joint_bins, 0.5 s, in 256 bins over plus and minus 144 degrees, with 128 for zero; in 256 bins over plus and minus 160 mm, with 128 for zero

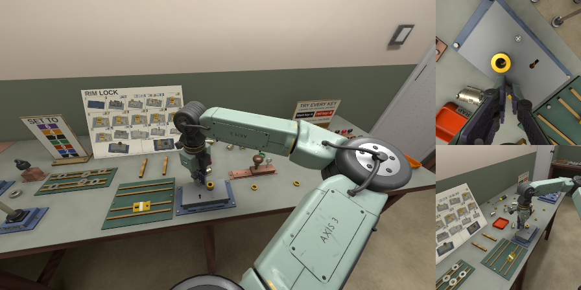R joints 66 107 -77 124 -69 91 17, 605 -6 54, 1 0 -100, -67 74 -1, 7. Torso joints 548. Base. Camera 241 -14 490, 78 -13 -61, -16 -99 0

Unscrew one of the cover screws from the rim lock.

127 123 131 129 126 133 79 0 128 128 128 128
